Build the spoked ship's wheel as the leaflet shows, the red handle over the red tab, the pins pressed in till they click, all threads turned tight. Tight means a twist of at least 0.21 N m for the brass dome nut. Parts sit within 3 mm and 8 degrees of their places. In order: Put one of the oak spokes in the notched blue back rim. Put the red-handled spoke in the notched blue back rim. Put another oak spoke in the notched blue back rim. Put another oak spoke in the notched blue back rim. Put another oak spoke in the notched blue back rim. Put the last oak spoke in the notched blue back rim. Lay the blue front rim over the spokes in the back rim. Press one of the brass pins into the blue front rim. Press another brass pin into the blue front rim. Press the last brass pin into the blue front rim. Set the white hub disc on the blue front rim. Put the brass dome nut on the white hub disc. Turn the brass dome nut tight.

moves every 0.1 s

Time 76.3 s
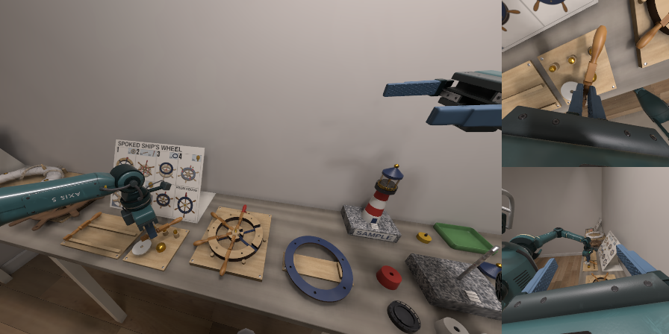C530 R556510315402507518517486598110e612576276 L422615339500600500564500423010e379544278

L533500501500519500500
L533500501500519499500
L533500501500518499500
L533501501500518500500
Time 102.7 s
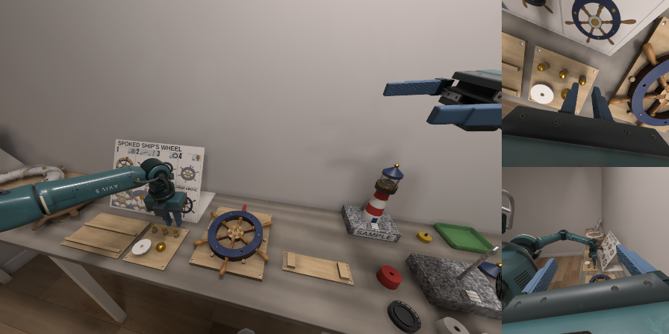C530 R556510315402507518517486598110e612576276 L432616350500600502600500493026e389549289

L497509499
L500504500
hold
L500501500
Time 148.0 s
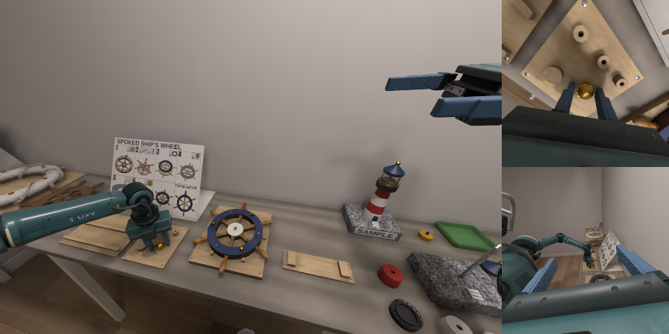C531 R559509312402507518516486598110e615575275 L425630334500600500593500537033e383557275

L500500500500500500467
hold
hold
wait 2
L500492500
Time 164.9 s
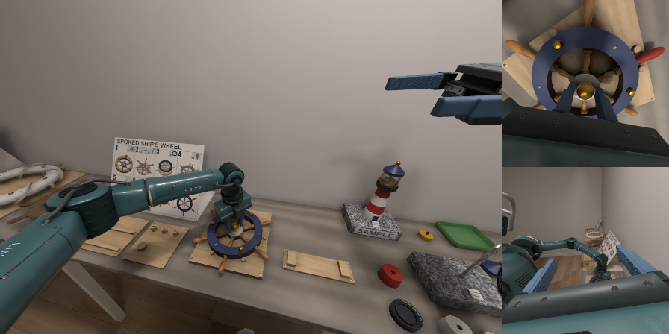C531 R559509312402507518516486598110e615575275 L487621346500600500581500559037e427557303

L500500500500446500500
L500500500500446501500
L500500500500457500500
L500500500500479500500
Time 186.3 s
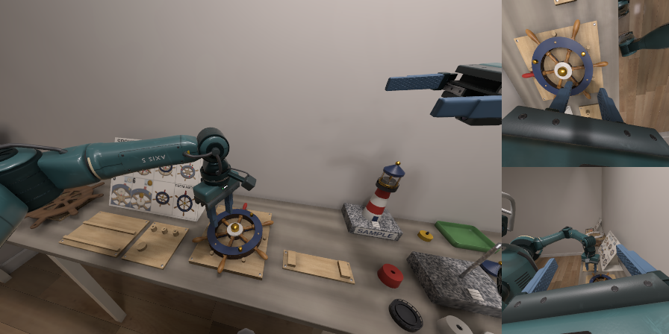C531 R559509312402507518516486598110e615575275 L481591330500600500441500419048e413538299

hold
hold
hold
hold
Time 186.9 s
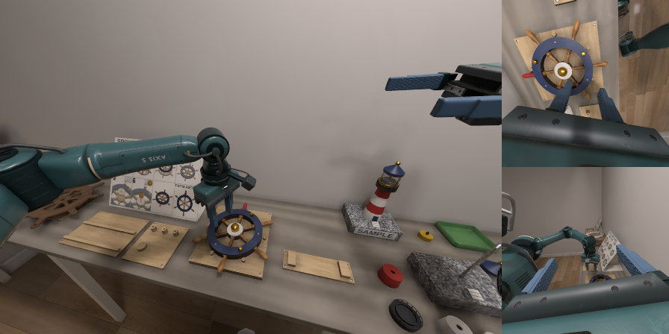C531 R559509312402507518516486598110e615575275 L481591330500600500441500419048e413538299

done
